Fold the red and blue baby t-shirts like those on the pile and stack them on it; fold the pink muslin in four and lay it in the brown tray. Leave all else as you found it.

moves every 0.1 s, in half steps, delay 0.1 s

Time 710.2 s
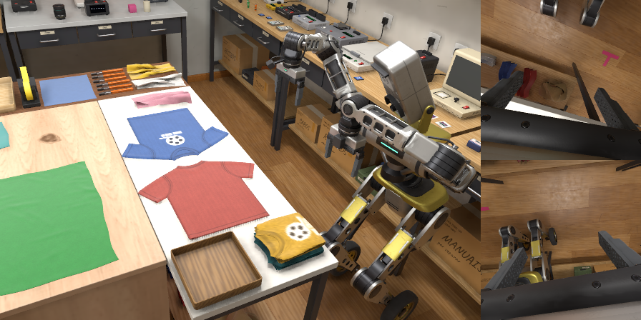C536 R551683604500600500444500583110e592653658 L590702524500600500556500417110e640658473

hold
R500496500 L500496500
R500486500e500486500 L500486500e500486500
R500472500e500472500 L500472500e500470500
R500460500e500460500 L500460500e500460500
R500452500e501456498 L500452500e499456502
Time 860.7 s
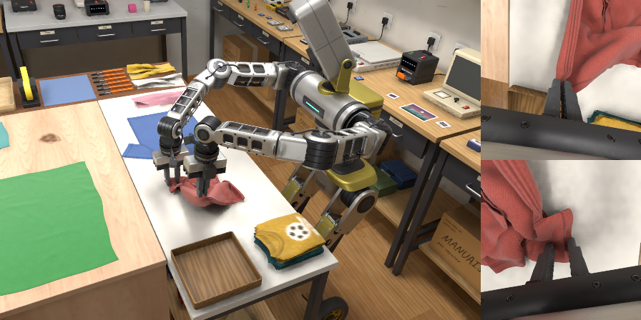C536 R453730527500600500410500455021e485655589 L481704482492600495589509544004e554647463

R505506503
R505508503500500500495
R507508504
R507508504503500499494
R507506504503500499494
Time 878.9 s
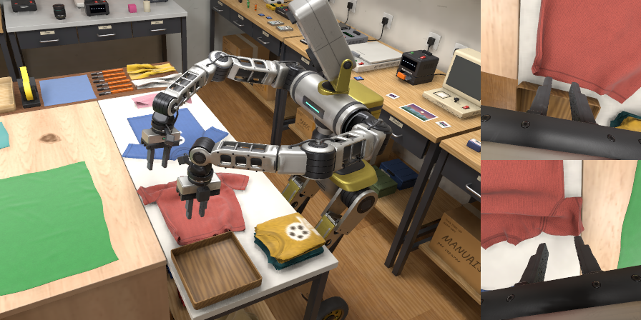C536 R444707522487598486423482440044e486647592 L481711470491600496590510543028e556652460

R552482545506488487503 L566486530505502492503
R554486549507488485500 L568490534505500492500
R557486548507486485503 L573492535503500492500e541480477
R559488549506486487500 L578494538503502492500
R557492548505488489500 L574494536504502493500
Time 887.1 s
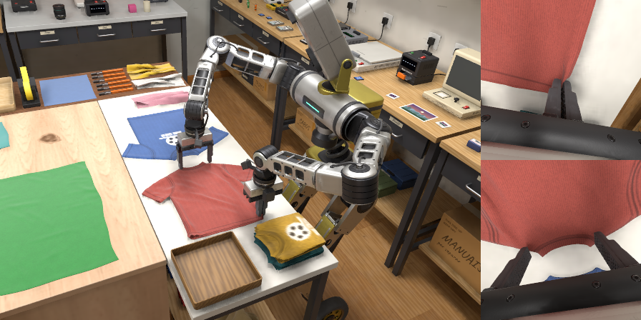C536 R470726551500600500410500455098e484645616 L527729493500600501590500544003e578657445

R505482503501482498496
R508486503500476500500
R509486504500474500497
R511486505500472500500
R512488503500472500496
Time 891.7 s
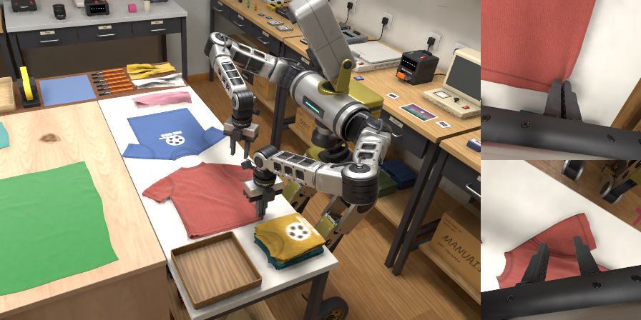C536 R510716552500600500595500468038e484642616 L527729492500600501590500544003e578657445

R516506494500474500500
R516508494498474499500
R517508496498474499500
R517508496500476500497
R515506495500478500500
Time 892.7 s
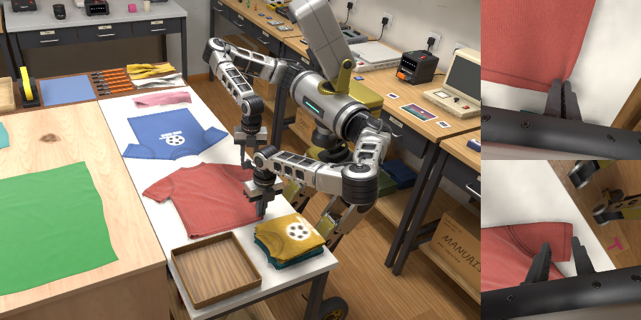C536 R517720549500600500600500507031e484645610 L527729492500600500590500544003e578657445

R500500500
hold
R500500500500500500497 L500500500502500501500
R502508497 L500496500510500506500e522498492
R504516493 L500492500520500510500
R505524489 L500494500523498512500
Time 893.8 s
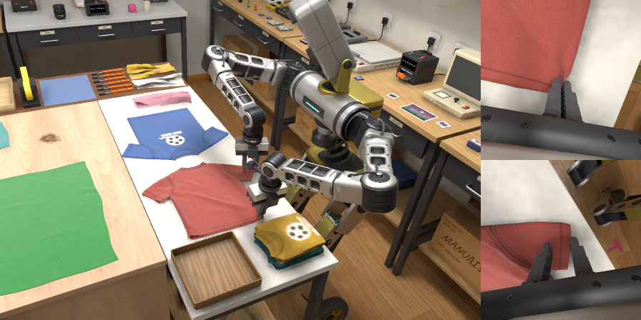C536 R518729547500600500600500508028e483650604 L527728493491598519590500544003e589659441

R501500498
hold
hold
R500504500
R500506500
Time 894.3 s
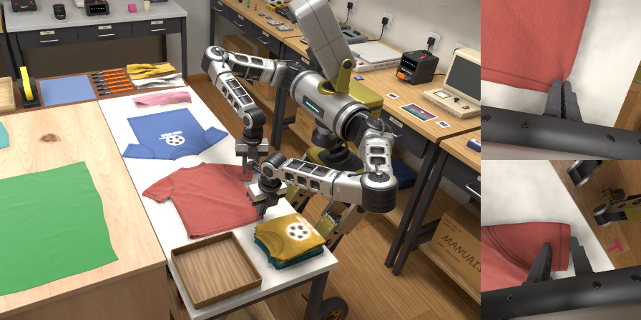C536 R519730546500600500600500508028e483650604 L527728493491598518590500545003e589659441

hold
hold
R500502500
hold
R500504500
hold
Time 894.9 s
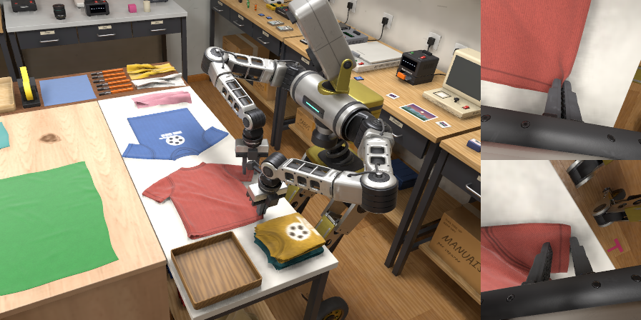C536 R518730546500600500600500508028e482651604 L527728493491598518590500545003e589659441

R500504500
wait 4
R497504501500500500496
hold
R496506500500500500496
R493506500
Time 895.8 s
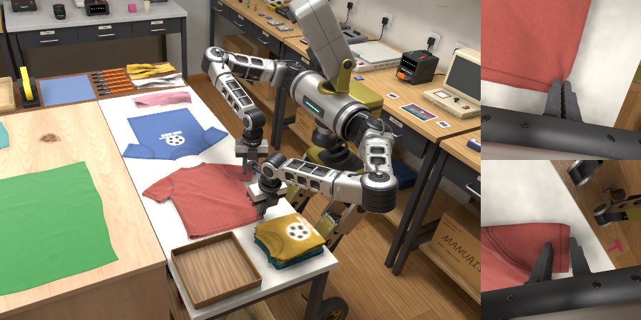C536 R518730546500600500600500508020e482651604 L527728493491598518590500545003e589659441

R493504500500500500496
R494504501
R494504501500500500496
R493506500
R493506500500500500494
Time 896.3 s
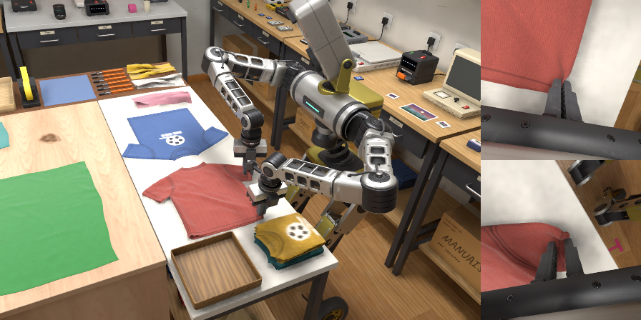C536 R517730546500600500600500508013e482651605 L527728493491598518590500545003e589659441

R493504503500500500494
R494504501500500500495
hold
R499506502
hold
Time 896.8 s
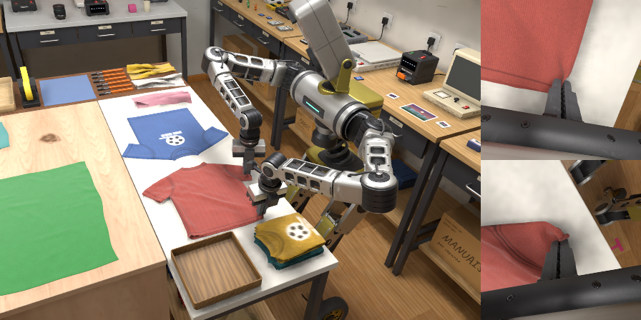C536 R516730546500600499600500508002e482651605 L527728493491598518590500545003e589659441

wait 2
R506504509 L507502504
R515502517503502499500 L515502507498500499500
R523500524503504499500 L521502511
R526498526 L523500512497500498500
R528498530500502500500 L526502515497500498500
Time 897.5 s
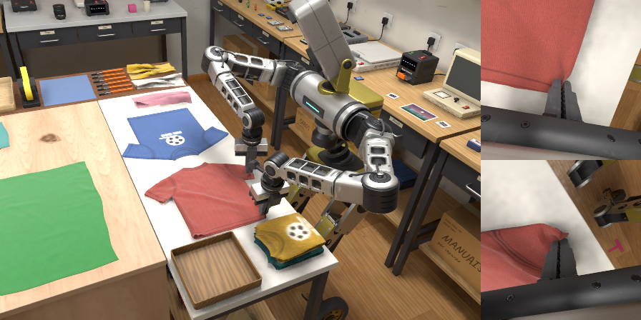C536 R519730550500600500600500506002e482651607 L530728494491598517589500545003e590659441

R528496530500504500500 L526502515497500498500
R528496527 L527502513495500497500
R527496525501502498500 L524502511
R524496522501504498500 L521502511497500498500
R519496519 L518502509
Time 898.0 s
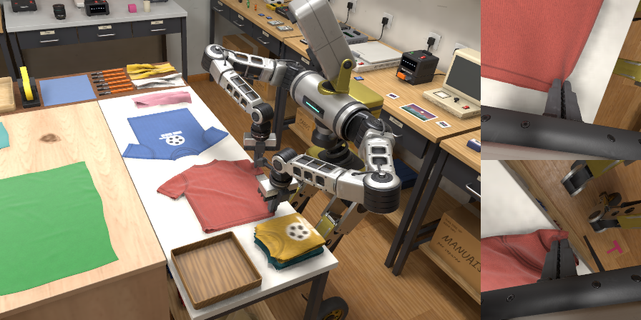C536 R526729556500600500600500504002e482650608 L536729497493599514590500545003e591659441

R510498511 L508500505
hold
hold
hold
R500498500
R497492498501498498500 L500498500
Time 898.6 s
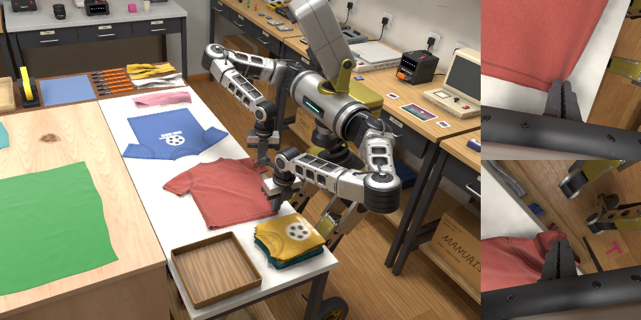C536 R529729559501600501600499502002e482650609 L539729499494599513589500545003e591659441

R491482496502494497500 L498494499500500496500
R487476494500494496500 L497492498502502494500
R484474495502494494500e505480518 L497492498503502495500
R483472494503492495500e503482518 L495492497503500495500
R479468491503490495500 L495492497503500492500
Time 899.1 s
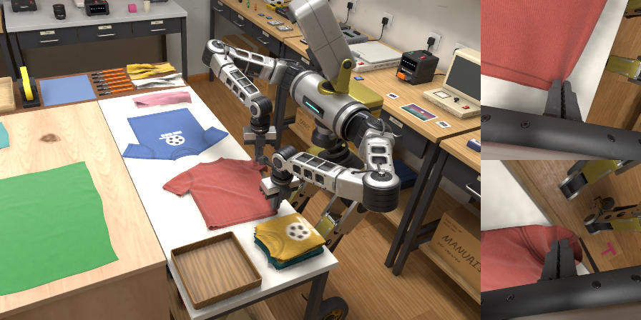C536 R525722558505600502600495508002e483646613 L538727498498599515590495544003e590659441

R478468490503490492500 L495492497503502492500e492488502
R476468489504490491500 L493490496503502492500
R473466490504488491500 L492490495504502491500
R469462489503484488500 L491490496505502489500
R465462487504482486500 L491488496506502487500
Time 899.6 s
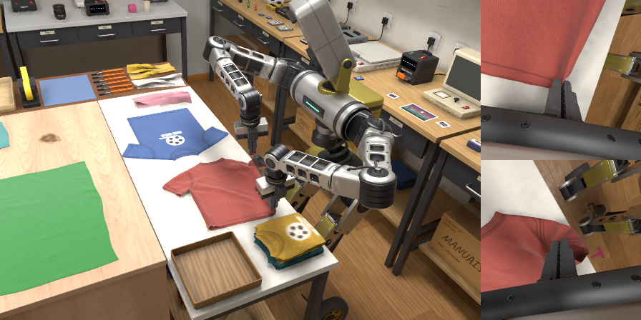C536 R518713555513599506597486519002e483645617 L536724497507598518590486542003e587657442

R464464486504482486500 L489488495508502488500
R464470486504484486500 L487490494508502488500
R463478488503484485500 L487494494507502485500
R464494486504482483500 L487498494506502483500
R462508485503480481500 L487500494506502483500
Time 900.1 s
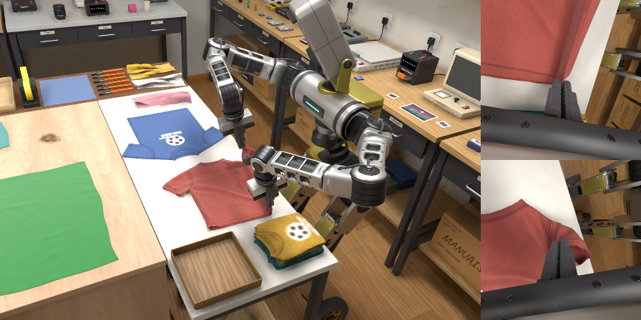C536 R508706551526596512590471534002e483648615 L532722496520595524587471539003e581657444

R463524483503480481500 L487504494506502483500
R464534486503482481500 L487506494505502482500
R466538486503482481500 L485508493505502482500
R466536486500484481500 L485508493505502482500
R469534485499486483500 L487508494504502483500
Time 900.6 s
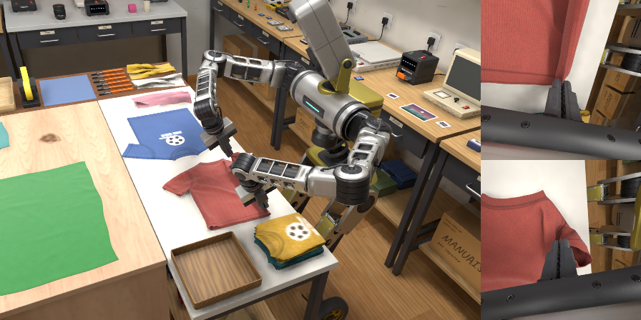C536 R499713547540590520577456546002e481655609 L529723494535589528582456536003e574659447

R473530487501488484500 L488508497504502486500
R474528488501490487500 L489508495504502486500
R474528488501492487500 L491508496503500488500
R478526490500492488500 L491506496502500489500
R480524490500492488500 L492506497502502489500
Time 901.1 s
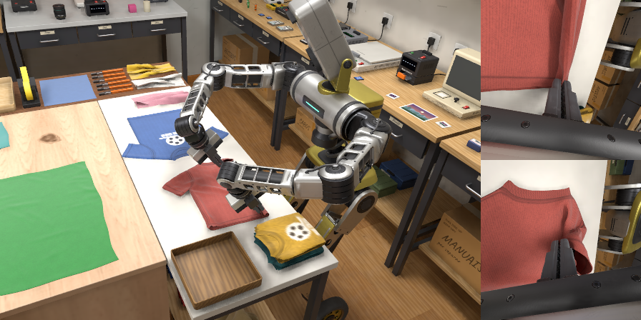C536 R492721544550583525565445553002e481664600 L526725493547583531576445533003e566662451

R482522491501494491500 L495506497504502491500
R485518493501494491500 L495506497503500492500
R491510496 L497504498500500496500
hold
hold
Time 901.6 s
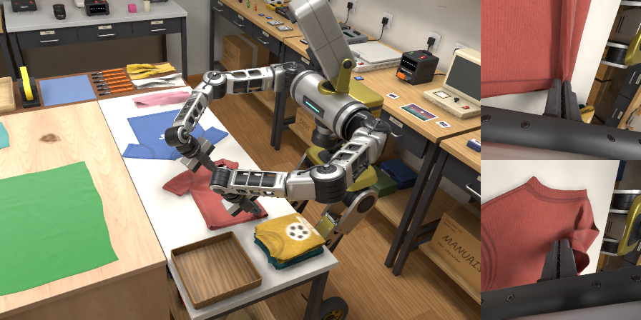C536 R488726542555579528558440556002e483669593 L525726492553579532573439531003e562665454

hold
R500500500
R500500500500500500510
R500500500500500500507
hold
hold
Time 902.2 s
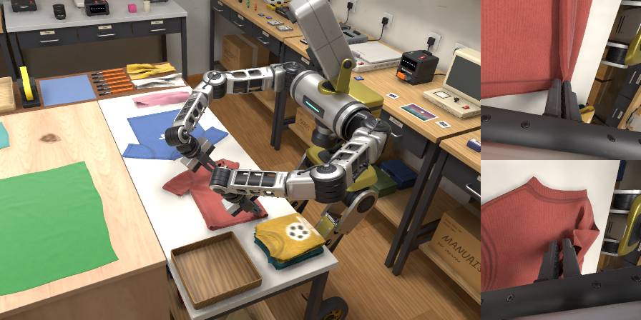C536 R488726542555579528558440556008e483669594 L525726492553579532573439531003e562665454

R500500500500500500508
hold
R498498499
hold
R498498499500500500504
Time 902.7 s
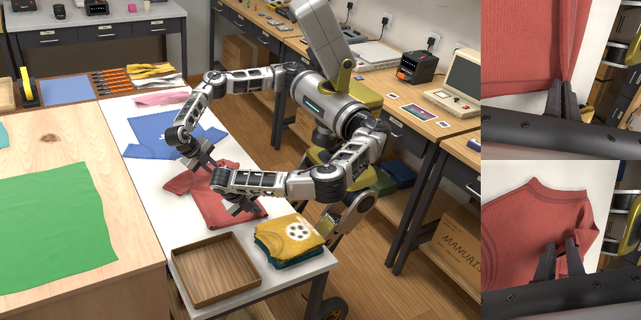C536 R488725542555579528558440556016e483669593 L525726492553579532573439531003e562665454

R497496498
R493492496
R490486494
R487484494500500500504
R489482495
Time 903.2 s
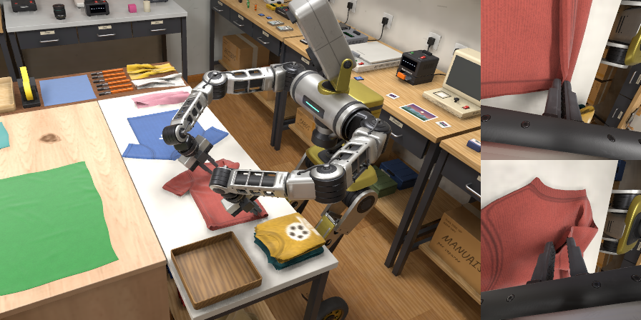C536 R486723541555579528558440556024e484668591 L525726492553579532573439531003e562665454

R493480496497502505506
R498480496495506516500
R500482500493510522506
R504482500491510525500e492464542
R507482500491512525505e495460542
